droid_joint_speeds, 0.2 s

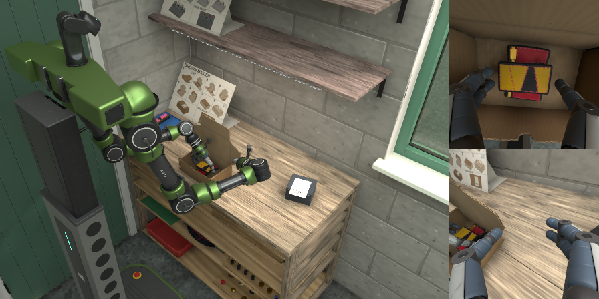R joints 25 12 88 68 -104 26, 623 -251 1027, 72 46 -53, 54 -84 0, 72, tips 0 -46 146, 12 44 147, -12 44 147. L joints -22 12 84 35 -72 102, 559 -22 906, 23 -1 -97, -3 -100 0, 101, tips 0 61 146, 12 -57 147, -12 -57 147. Torso joints 741. Camera -544 -1165 2274, 58 53 -62, 67 -74 0

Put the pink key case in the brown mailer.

[0.00, 0.00, 0.00, 0.00, 0.00, 0.00, 0.43, 0.000, 0.000, 0.000, 0.000, 0.000, 0.000, 0.000, 0.000, 0.000, 0.00, 0.00, 0.00, 0.00, 0.00, 0.00, 0.03, 0.000, 0.010, 0.001, 0.000, -0.015, 0.000, 0.000, -0.015, 0.000, 0.000]
